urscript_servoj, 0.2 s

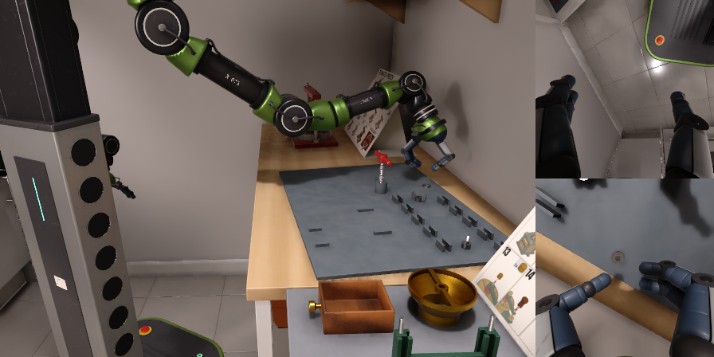R joints 48 47 58 -32 -80 -126, 494 -766 937, 0 0 -100, 22 97 0, 34, tips 0 -26 129, 12 26 130, -12 25 130. L joints 0 -43 129 0 -108 0, 191 220 746, 30 0 -95, -95 0 -30, 126, tips 0 75 145, 12 -74 147, -12 -74 147. Torso joints 601. Base. Camera -656 -933 1339, 80 48 -36, 50 -86 -4
servoj([0.8375, 0.8160, 1.0047, -0.5605, -1.4034, -2.2060]) # right
rq_move(186) # right
set_thumb([0.000, -0.026, 0.129]) # right
set_index([0.012, 0.026, 0.130]) # right
set_middle([-0.012, 0.025, 0.130]) # right
servoj([-0.0019, -0.7490, 2.2475, -0.0016, -1.8932, -0.0007]) # left
rq_move(0) # left
set_thumb([0.000, 0.075, 0.145]) # left
set_index([0.012, -0.074, 0.147]) # left
set_middle([-0.012, -0.074, 0.147]) # left
set_torso([0.601])
set_base([0.000, 0.000, 0.0000])

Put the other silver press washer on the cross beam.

servoj([0.8511, 0.8185, 0.9722, -0.5687, -1.3778, -2.1880]) # right
set_thumb([0.000, -0.027, 0.129]) # right
set_middle([-0.012, 0.026, 0.130]) # right
servoj([-0.0003, -0.7484, 2.2469, -0.0022, -1.8933, -0.0023]) # left
set_base([0.000, 0.000, -0.0004])
